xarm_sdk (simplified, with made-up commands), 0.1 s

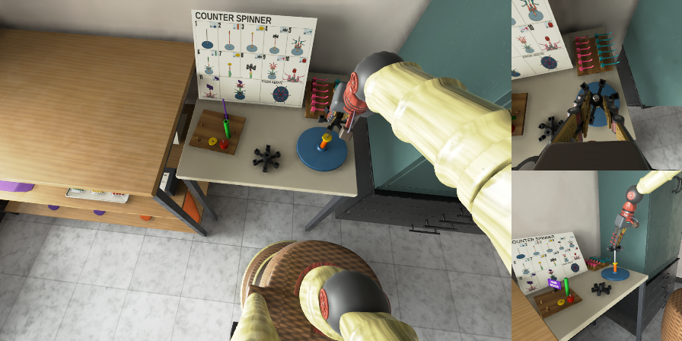R 500 75 204, 45 -2 -89, -3 -100 0, 25. Base. Camera 32 206 738, 41 10 -91, 24 -97 0
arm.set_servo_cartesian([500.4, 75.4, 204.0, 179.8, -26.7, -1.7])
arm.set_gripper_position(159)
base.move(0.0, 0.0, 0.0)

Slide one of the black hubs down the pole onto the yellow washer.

arm.set_servo_cartesian([499.7, 74.7, 166.8, 179.9, -26.7, -1.6])
arm.set_gripper_position(0)
base.move(0.2, 0.0, 0.0)
